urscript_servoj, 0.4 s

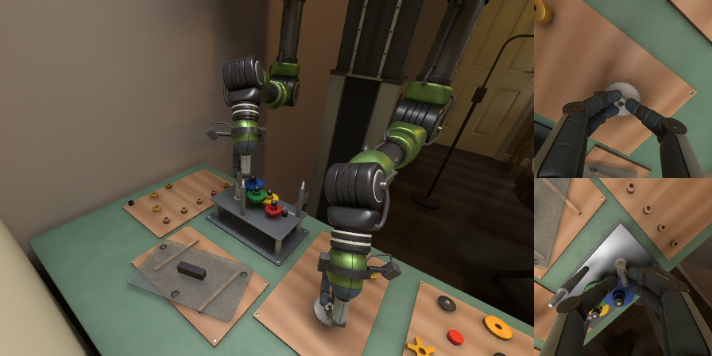R joints -17 -3 115 17 -80 148, 461 -84 133, -1 -9 -100, -64 -76 8, 14, tips 0 -16 146, 12 15 147, -12 15 147. L joints -3 6 86 -23 -60 -142, 563 230 28, -1 0 -100, 87 49 -1, 5, tips 0 11 144, 12 -10 146, -12 -12 146. Torso joints 728. Base. Camera 853 271 459, -69 -49 -53, -61 79 6
servoj([-0.2984, -0.0459, 2.0015, 0.2891, -1.4037, 2.5789]) # right
rq_move(227) # right
set_thumb([0.000, -0.016, 0.146]) # right
set_index([0.012, 0.015, 0.147]) # right
set_middle([-0.012, 0.015, 0.147]) # right
servoj([-0.0580, 0.1085, 1.5058, -0.4081, -1.0412, -2.4723]) # left
rq_move(245) # left
set_thumb([0.000, 0.011, 0.144]) # left
set_index([0.012, -0.010, 0.146]) # left
set_middle([-0.012, -0.012, 0.146]) # left
set_torso([0.728])
set_base([0.000, 0.000, 0.0000])

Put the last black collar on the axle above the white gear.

servoj([-0.2260, 0.0056, 2.0538, 0.3005, -1.5083, 2.5786]) # right
rq_move(224) # right
set_index([0.012, 0.016, 0.147]) # right
servoj([-0.1931, 0.0448, 1.7386, -0.4375, -1.2403, -2.4370]) # left
rq_move(255) # left
set_thumb([0.000, -0.003, 0.138]) # left
set_index([0.012, 0.001, 0.141]) # left
set_middle([-0.012, 0.001, 0.141]) # left
set_base([0.000, 0.000, -0.0001])
